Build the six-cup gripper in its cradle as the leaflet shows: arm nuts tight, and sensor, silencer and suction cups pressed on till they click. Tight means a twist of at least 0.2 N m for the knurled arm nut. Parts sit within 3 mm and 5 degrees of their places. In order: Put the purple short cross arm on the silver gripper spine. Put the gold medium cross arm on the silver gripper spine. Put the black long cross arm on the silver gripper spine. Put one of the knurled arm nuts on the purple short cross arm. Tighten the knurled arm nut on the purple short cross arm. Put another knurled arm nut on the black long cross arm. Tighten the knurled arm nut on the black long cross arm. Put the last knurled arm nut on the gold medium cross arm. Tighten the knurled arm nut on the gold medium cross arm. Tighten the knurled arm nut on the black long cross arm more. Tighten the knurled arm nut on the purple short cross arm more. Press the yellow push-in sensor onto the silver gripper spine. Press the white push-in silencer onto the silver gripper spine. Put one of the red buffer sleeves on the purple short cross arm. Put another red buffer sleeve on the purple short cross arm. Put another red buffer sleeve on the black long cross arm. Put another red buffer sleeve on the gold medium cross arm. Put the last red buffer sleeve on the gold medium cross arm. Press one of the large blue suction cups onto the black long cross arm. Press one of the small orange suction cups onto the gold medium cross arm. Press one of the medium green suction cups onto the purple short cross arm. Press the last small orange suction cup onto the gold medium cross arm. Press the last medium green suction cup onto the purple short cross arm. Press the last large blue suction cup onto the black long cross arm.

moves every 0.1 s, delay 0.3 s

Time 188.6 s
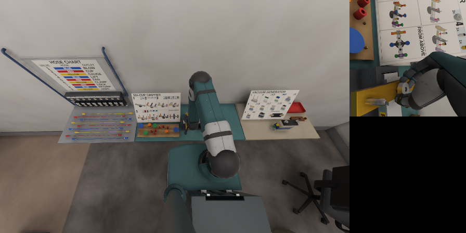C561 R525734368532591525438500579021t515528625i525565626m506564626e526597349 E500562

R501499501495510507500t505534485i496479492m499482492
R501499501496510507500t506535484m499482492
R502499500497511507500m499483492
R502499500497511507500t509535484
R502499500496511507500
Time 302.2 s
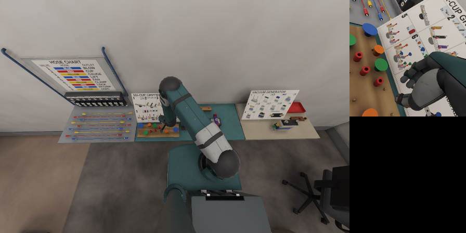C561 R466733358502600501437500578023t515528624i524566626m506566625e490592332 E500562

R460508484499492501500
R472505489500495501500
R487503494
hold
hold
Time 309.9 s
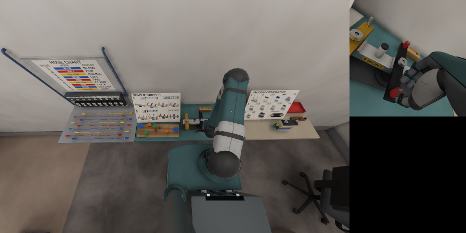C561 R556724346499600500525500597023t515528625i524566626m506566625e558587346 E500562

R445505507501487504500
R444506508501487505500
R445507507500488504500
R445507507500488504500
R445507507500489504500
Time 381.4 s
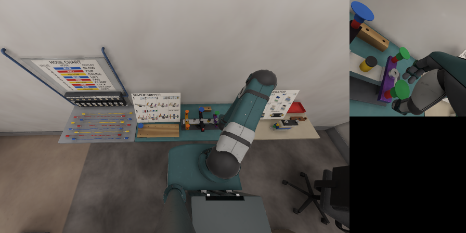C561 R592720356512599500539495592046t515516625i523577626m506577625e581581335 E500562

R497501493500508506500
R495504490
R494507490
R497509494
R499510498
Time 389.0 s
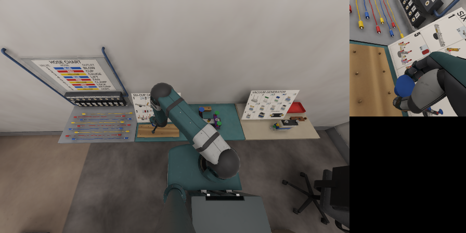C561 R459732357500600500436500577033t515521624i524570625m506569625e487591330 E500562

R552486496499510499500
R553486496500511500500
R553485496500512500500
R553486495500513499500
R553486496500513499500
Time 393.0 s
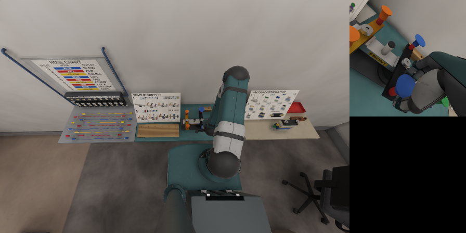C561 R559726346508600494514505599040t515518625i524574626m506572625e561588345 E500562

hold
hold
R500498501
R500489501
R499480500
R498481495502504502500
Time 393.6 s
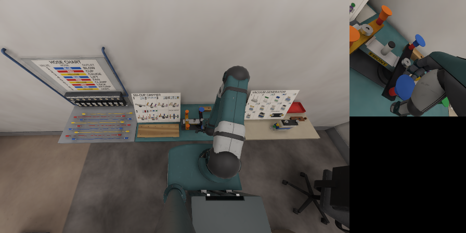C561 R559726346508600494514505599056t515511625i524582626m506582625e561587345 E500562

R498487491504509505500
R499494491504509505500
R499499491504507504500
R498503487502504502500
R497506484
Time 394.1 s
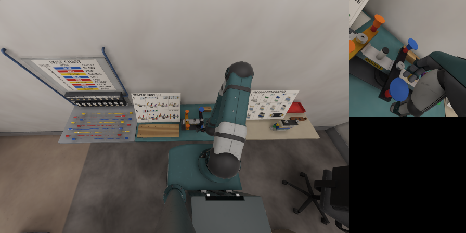C561 R558718344503600497522502597056t515511625i524582626m506582625e561581343 E500562

R497509489
R499510496
R500509500
R500507500
R501510500
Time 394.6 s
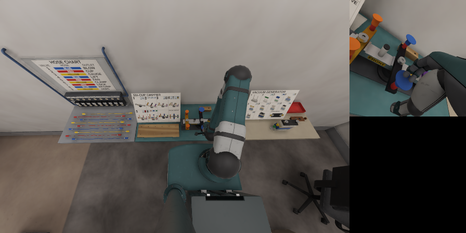C561 R557721338500600500527500596056t515511625i524582626m506582625e562589345 E500562

R501513500m500502501
Ri499501500
R501511499497500501500m501503502
Ri499502501m501503502
R501511499m501504502
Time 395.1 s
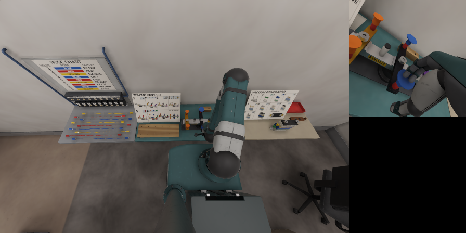C561 R557722339501600503527497596055t515511624i524581625m506581624e563591347 E500562

R501509500t500495500i499509501m501510502
R502500503t500487500i499519500m501521502
R503489509i499521499m501523501
R506480523i500511499m501520499
R508475533497499500500i501499500m500502499
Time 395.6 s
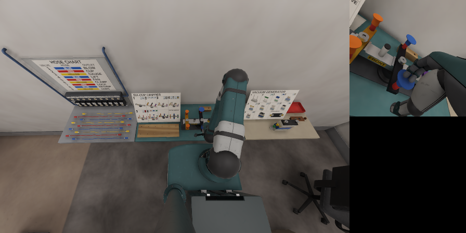C561 R556722339501600503527497596060t515508625i524583626m506583625e563590347 E500562

R506469533495497500500m500494500
R503463528492496501500i500496500m499492500
R499458521489495501500i500498500
R497456514486493501500m500498500
R495457509485492501500m500499500
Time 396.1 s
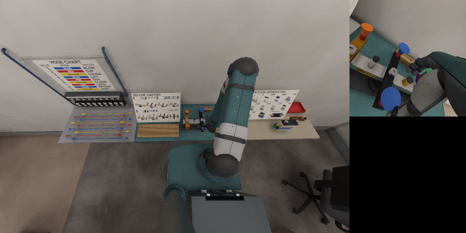C561 R559709352500600496524504597086t515498624i524597625m507600625e558565336 E500562

R494460506486492501500
R495466505488493501500
R496474503490495501500
R497486501494497501500
hold
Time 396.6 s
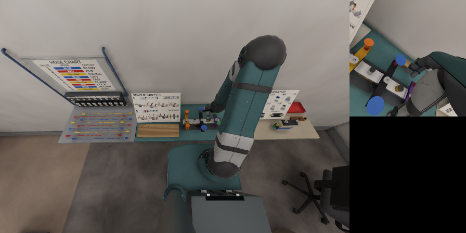C561 R557687357501596472512527595083t515498624i524596625m506596625e551543317 E500562

hold
hold
R500500500
hold
hold
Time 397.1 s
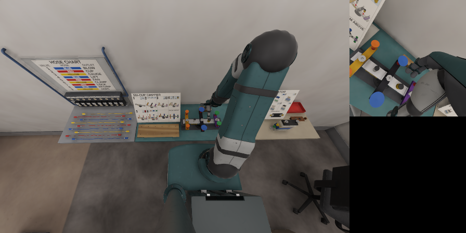C561 R556681357502594465508534594083t515498624i524596625m506596625e550541314 E500562

hold
hold
hold
hold
hold
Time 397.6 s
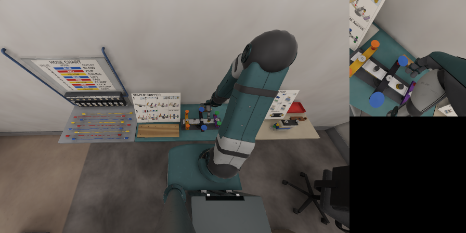C561 R556681357502594465508534594083t515498624i524596625m506596625e550541314 E500562

hold
hold
hold
hold
hold
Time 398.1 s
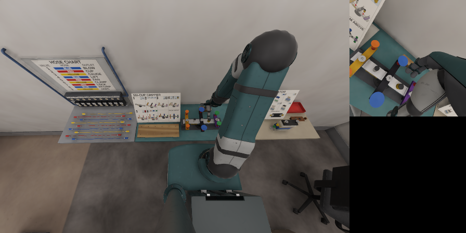C561 R556681357502594465508534594083t515498624i524596625m506596625e550541314 E500562

done
